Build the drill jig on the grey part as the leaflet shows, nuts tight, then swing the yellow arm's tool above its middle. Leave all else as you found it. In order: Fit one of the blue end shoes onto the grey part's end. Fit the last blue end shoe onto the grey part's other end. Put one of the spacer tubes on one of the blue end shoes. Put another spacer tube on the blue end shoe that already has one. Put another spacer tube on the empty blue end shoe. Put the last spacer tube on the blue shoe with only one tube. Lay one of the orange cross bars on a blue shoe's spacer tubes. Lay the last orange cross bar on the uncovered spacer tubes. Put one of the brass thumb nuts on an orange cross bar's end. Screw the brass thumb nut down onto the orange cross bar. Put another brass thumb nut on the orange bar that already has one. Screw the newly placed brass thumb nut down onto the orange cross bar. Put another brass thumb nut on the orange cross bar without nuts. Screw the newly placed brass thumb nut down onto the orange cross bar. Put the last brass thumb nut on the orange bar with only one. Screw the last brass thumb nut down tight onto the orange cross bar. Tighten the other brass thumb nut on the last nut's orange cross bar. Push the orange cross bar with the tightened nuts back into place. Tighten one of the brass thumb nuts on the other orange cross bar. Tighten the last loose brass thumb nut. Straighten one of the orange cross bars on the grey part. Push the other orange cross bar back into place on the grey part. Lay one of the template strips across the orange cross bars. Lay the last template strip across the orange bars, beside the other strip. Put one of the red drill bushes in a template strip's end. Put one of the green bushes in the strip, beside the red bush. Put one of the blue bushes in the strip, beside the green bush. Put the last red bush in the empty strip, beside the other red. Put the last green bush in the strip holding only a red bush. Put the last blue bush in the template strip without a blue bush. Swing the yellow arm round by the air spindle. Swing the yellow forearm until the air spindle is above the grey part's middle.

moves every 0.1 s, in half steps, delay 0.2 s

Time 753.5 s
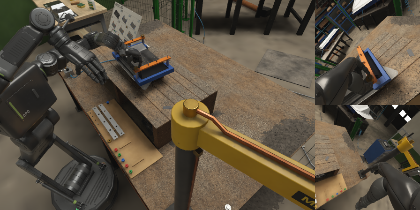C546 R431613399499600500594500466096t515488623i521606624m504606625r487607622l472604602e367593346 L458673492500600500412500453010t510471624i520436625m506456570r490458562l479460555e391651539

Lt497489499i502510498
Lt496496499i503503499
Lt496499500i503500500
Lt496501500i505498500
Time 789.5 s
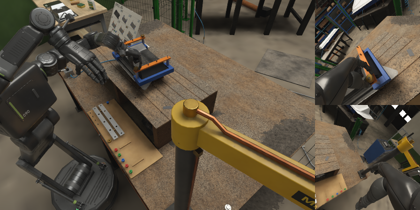C546 R431613399499600500594500466096t515488623i521606624m504606625r487607622l472604602e367593346 L458673492500600500412500453005t497467625i531438626m506455575r490459567l478460560e390652539

Lt515506500i487495500
Lt509500500i492501500
L498498499t504495499i497506499
Lt501491499i500509499
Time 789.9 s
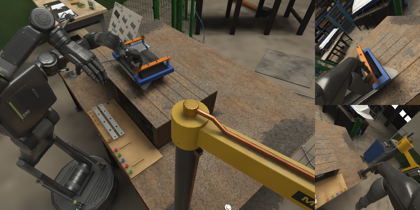C546 R431613399499600500594500466096t515488623i521606624m504606625r487607622l472604602e367593346 L458673492500600500412500453017t514475625i516430626m506455575r490459567l478460560e390651539

Lt499492499i501508499
Lt498493499
Lt497493498i502506498
Lt496493498i504507498
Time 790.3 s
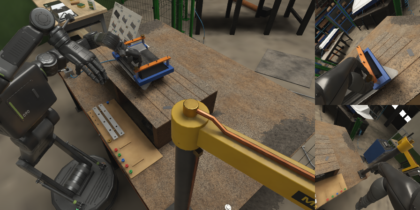C546 R431613399499600500594500466096t515488623i521606624m504606625r487607622l472604602e367593346 L458673493500600500412500453011t515471625i515435626m506455575r490459567l478460560e390651539

Lt494492498i505507498
Lt494491499i506508499
Lt494489499i505509499
Lt496489499i504510498
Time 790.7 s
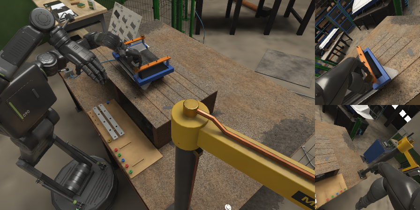C546 R431613399499600500594500466096t515488623i521606624m504606625r487607622l472604602e367593346 L458673493500600500412500453010t509470625i521436626m506455575r490459567l478460560e390651539

L497498497t497489499i502510498
Lt496496500i503503500
Lt496499500i504500500
Lt496502499i504498499
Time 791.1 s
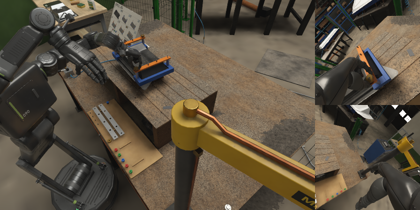C546 R431613399499600500594500466096t515488623i521606624m504606625r487607622l472604602e367593346 L458673492500600500412500453003t501465625i528440626m506455575r490459567l478460560e390651539

Lt499504500i501496500
Lt505507500i495493500
Lt513508500i488492500
Lt516507500i485494500
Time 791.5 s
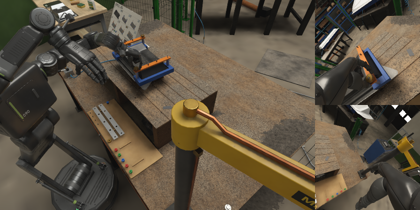C546 R431613399499600500594500466096t515488623i521606624m504606625r487607622l472604602e367593346 L458673492500600500412500453009t500469625i529435626m506455575r490459567l478460560e390652539

Lt512503500i490499500
Lt506497499i496504499
Lt502492499i500509499
Lt500491499i500509499
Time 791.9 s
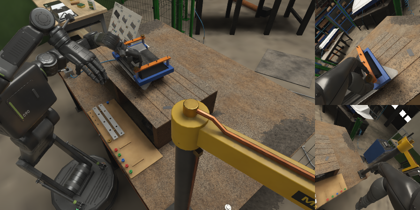C546 R431613399499600500594500466096t515488623i521606624m504606625r487607622l472604602e367593346 L458673492500600500412500453016t516474625i515432626m506455575r490459567l478460560e390652539

Lt498493499i501507499
Lt497493499
Lt496493499i503507499
Lt495492498i505507498
Lt494491498i506508498
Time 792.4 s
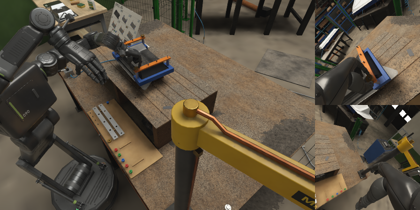C546 R431613399499600500594500466096t515488623i521606624m504606625r487607622l472604602e367593346 L458673492500600500412500453011t515471625i516435626m506455575r490459567l478460560e390651539

Lt494490498i506509498
Lt494489499i504510498
Lt496489499i502510498
Li501509498
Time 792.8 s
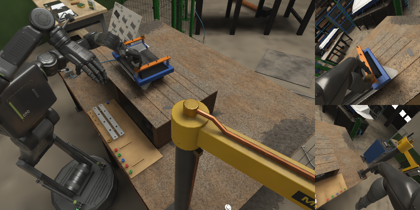C546 R431613399499600500594500466096t515488623i521606624m504606625r487607622l472604602e367593346 L458673492500600500412500453008t507469625i524437626m506455575r490459567l478460560e390652539

Lt496499500i503502500
Lt495501500i504499500
Lt497503500i503497500
Lt503506500i498494500
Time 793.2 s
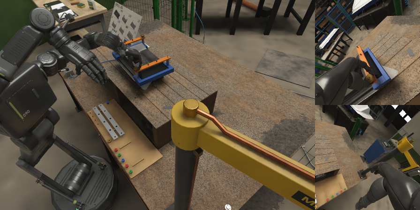C546 R431613399499600500594500466096t515488623i521606624m504606625r487607622l472604602e367593346 L458673492500600500412500453003t500465625i529440626m506455575r490459567l478460560e390652539

Lt510508500i490492500
Lt515508500i485493500
Lt514504499i488497500
Lt508499500i494502500
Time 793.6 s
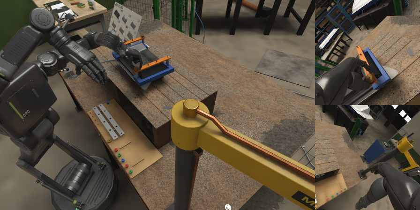C546 R431613399499600500594500466096t515488623i521606624m504606625r487607622l472604602e367593346 L458673492500600500412500453013t505472625i524432626m506455575r490459567l478460560e390652539

Lt503494499i499507499
Lt501491499i501509499
Lt499493499i501508499
Lt498493499
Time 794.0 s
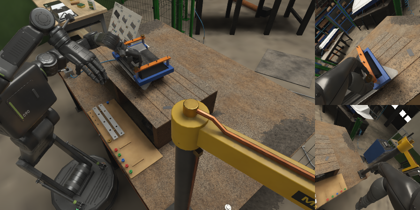C546 R431613399499600500594500466096t515488623i521606624m504606625r487607622l472604602e367593346 L458673492500600500412500453012t516472625i515434626m506455575r490459567l478460560e390652539

Lt497493499i502507499
Lt496493498i504507498
Lt494492498i505508498
Lt493491499i505509498
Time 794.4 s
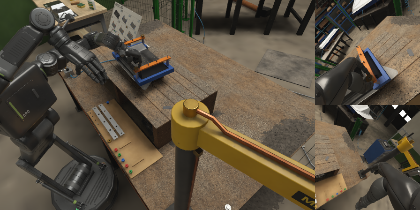C546 R431613399499600500594500466096t515488623i521606624m504606625r487607622l472604602e367593346 L458673492500600500412500453011t514471625i517435626m506455575r490459567l478460560e390651539

Lt494490499i505509498
Lt496489499i504510498
Lt498489499i502510498
Lt496497500i503503500
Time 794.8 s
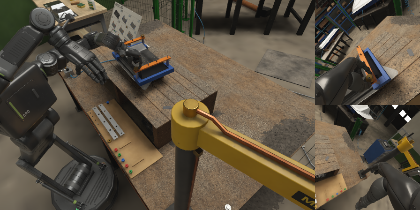C546 R431613399499600500594500466096t515488623i521606624m504606625r487607622l472604602e367593346 L458673492500600500412500453006t504467625i526438626m506455575r490459567l478460560e390652539

Lt496500500i504500500
Lt496502500i504498500
Lt500504500i500496500
Lt506508500i493493500
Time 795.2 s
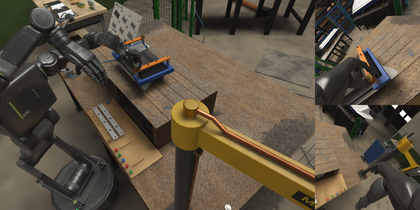C546 R431613399499600500594500466096t515488623i521606624m504606625r487607622l472604602e367593346 L458673492500600500412500453004t499466625i531439626m506455575r490459567l478460560e390652539

Lt514509500i487492500
Lt516506500i486494500
Lt511501499i491499499
L498498499t505496499i497505499
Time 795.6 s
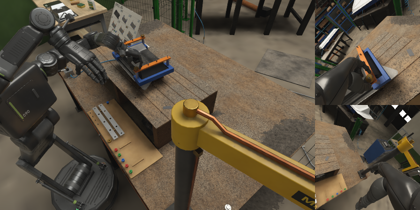C546 R431613399499600500594500466096t515488623i521606624m504606625r487607622l472604602e367593346 L458673492500600500412500453017t512474625i518430626m506455575r490459567l478460560e390652539

Lt501492499i500509499
Lt500492499i501509499
Lt498493499
Lt497493499
